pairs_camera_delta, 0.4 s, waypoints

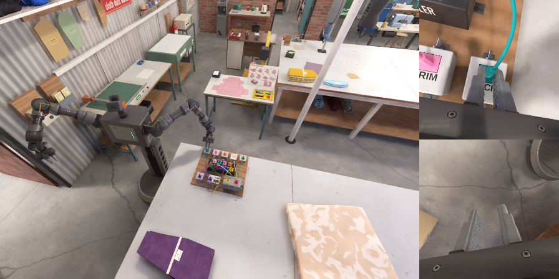R -1264 175 1485, 2 67 75, 84 -42 36, 27. L -24 94 1825, -15 96 23, -96 -19 18, 12. Base. Camera 2391, -1 -66 -75

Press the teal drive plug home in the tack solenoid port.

R: position x=+0 y=+0 z=+0 | L: position x=+1 y=+6 z=+9 rotation rx=+0.4 ry=+0.1 rz=+0.4 grip=-12 | base forward=+0 left=+0 turn_left=+0.0
